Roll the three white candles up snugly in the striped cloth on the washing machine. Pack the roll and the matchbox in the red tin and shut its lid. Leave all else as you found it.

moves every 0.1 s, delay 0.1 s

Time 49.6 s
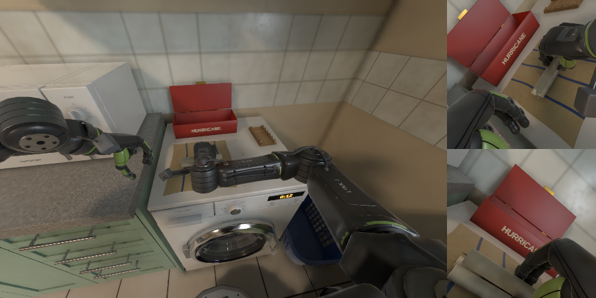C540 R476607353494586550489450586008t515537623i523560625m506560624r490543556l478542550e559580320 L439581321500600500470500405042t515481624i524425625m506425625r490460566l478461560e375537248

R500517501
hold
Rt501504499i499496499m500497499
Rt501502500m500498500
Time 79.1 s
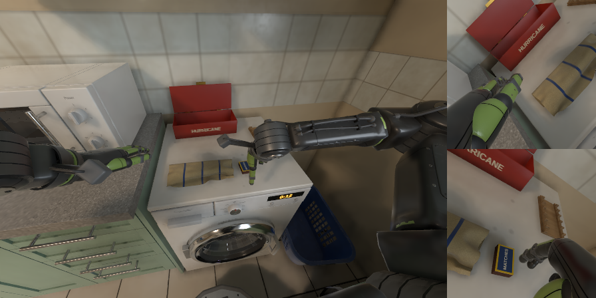C540 R523597335500600500514500599092t515493624i524600626m507601626r490540566l478539560e597541307 L435576304500600503490503401030t556396574i527357597m504347602r482355598l460377585e370535232

hold
hold
hold
hold
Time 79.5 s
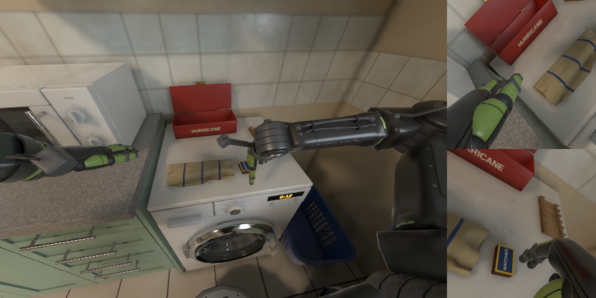C540 R523597335500600500514500599092t515493624i524600626m507601626r490540566l478539560e597541307 L433575302501600500489500401030t556396574i527357597m504347602r482355598l460377585e370535231

hold
R501499499
hold
R501499499
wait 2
B501501502
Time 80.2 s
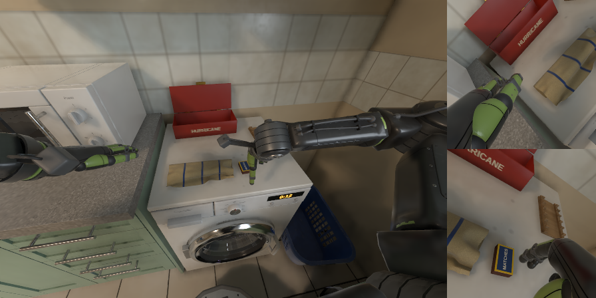C540 R524597335500600500514500599092t515493624i524600626m507601626r490540566l478539560e597541306 L433575302500600500490500401030t556396574i527357597m504347602r482355598l460377585e370535231

B506504512
B513509528
B521515545
B526519556
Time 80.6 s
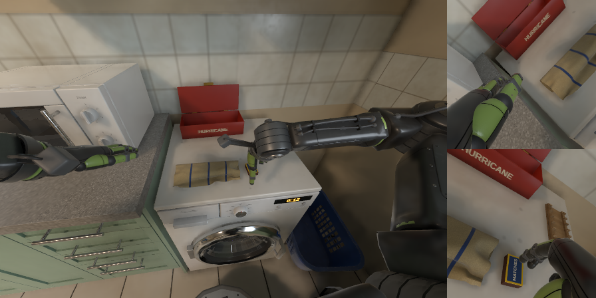C540 R523597336499600500514500599092t515493624i524600626m507601626r490540566l478539560e596541307 L433574303500600500490500401030t556396574i527357597m504347602r482355598l460377585e368535232

B528520561
B526519557
B521515545
B513509528
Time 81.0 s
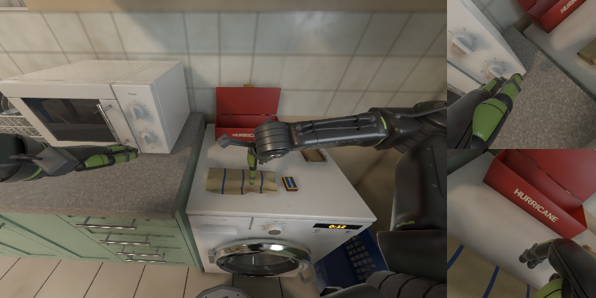C540 R524598335500600499514501599092t515493624i524600626m507601626r490540566l478539560e598541305 L433575302501600500490500401030t556396574i527357597m504347602r482355598l460377585e371535230

hold
hold
hold
hold
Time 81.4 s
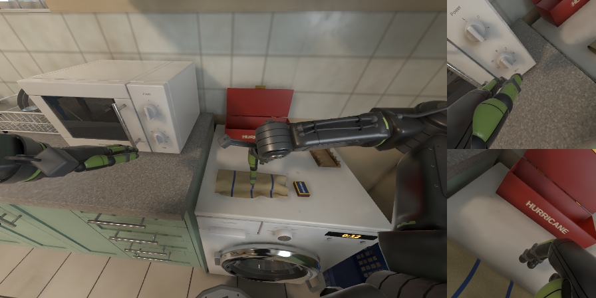C540 R524597335500600500514500599092t515493624i524600626m507601626r490540566l478539560e597541307 L433574302500600500489500401030t556396574i527357597m504347602r482355598l460377585e369535231

hold
hold
hold
hold
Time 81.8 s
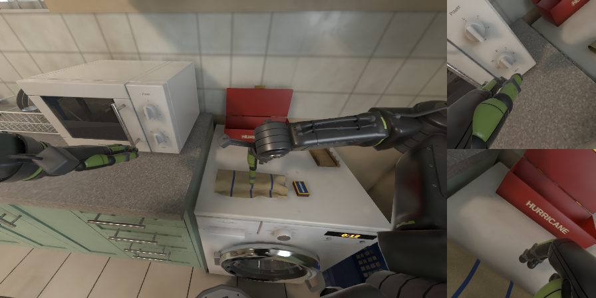C540 R524597335500600500514500599092t515493624i524600626m507601626r490540566l478539560e597541306 L433575302500600500490500401030t556396574i527357597m504347602r482355598l460377585e370535231

R521496501 L527503502505501499500
R541493503 L552508507511502499500
R551492504 L564511508513502499500
R551493504 L564511508512502498500e532479556
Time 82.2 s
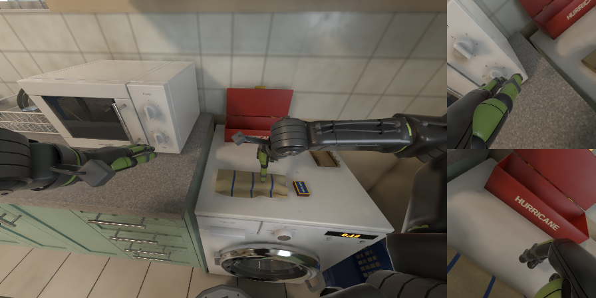C540 R537595337500600500514500599092t515493624i524600626m507601626r490540566l478539560e610545296 L450578306501599513488513402030t556396574i527357597m504347602r482355598l460377585e376529245

R549492504 L562511508512503498500e541482559
R548492504 L561511508513503498500e550488562
R547492504 L560511508513502497500e557495561
R544492504 L560512509513502497500e563501556
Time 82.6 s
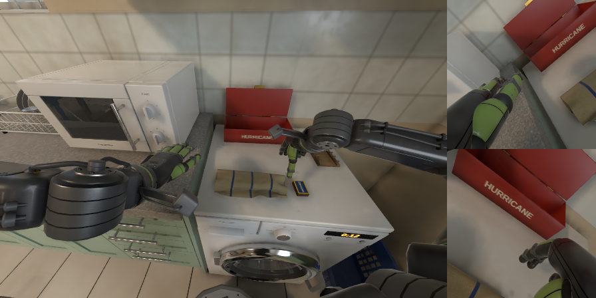C540 R558592339499600500514500599092t515493624i524600626m507601626r490540566l478539560e622553277 L477583310505595531485531406030t556396574i527357597m504347602r482355598l460377586e397523271

R527495501 L558515509513502498500e566509550
L555518509512502498500e567515541
R499498499 L549522509508502498500e561518531
L544527510e553525524
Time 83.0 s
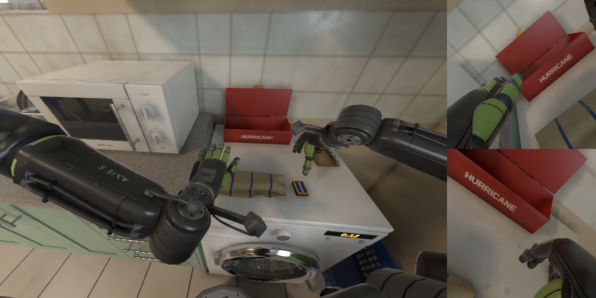C540 R565591339499600500514500599092t515493624i524600626m507601626r490540566l478539560e624555272 L501590315508589545483546413030t556396574i527357597m504347602r482355598l460377585e424529289

L540530510e541542522
L537532509501500500500e533558519
L535533509e525564514
L531531508e523560507
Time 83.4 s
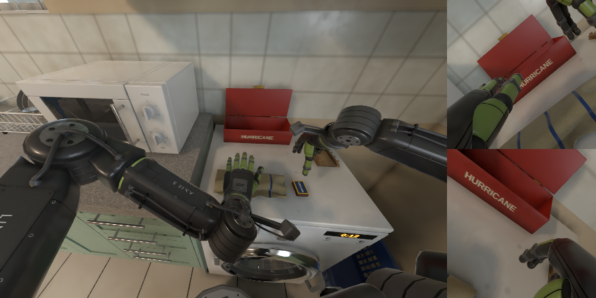C540 R565591339500600500514500599092t515493624i524600626m507601626r490540566l478539560e624555271 L518605319508588546483547413030t556396574i527357597m504347602r482355598l460377585e439551296

Re500502500 L519519505e514537502
R499498499
hold
L498499499500500499500
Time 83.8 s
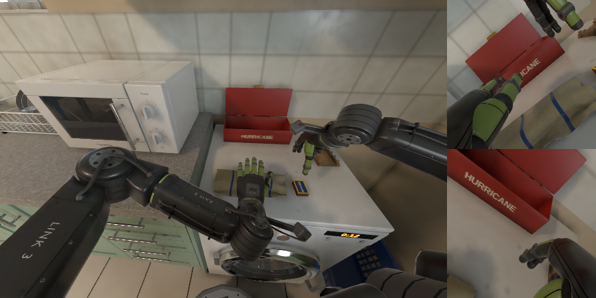C540 R565591339500600500514500599092t515493624i524600626m507601626r490540566l478539560e624555272 L524609321508588546483547413030t556396574i527357597m504347602r482355598l460377586e443560297

hold
L499499499
R499499499
hold
R498499499
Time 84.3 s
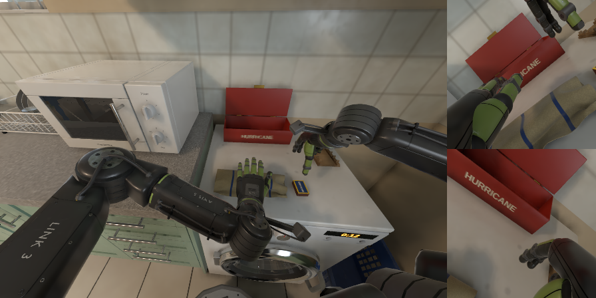C540 R565591339500600500514500599092t515493624i524600626m507601626r490540566l478539560e624555272 L523609321509588546483547413030t556396574i527357597m504347602r482355598l460377586e443560297

hold
hold
hold
L499517500e498527498
L498535501e495552494
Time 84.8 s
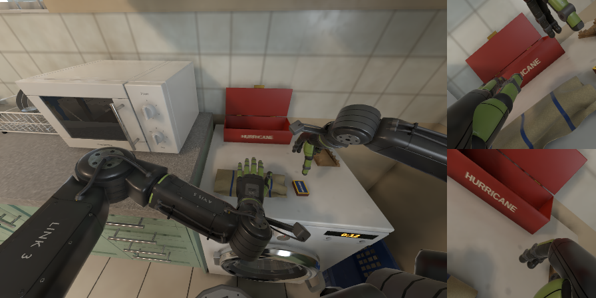C540 R565591339500600500514500599092t515493624i524600626m507601626r490540566l478539560e624555272 L524610321509588546483547413030t556396574i527357597m504347601r482355598l460377585e442564297

R499499500 L498540500e495557490
L499534501e495547489
L500522506e496534490
L501512512e496523492
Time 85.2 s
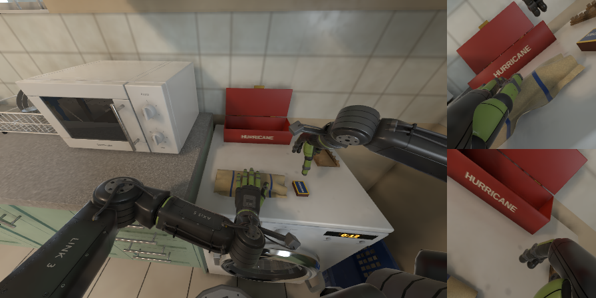C540 R565591339500600500514500599092t515493624i524600626m507601626r490540566l478539560e624555272 L523626322508589546483547413030t556396574i527357597m504347601r482355598l460377586e440584292

L502504518m500500501e497517493
L502503522r501501501l500501500e498514494
L502502524e500513494
L501503524499500500500e501513494
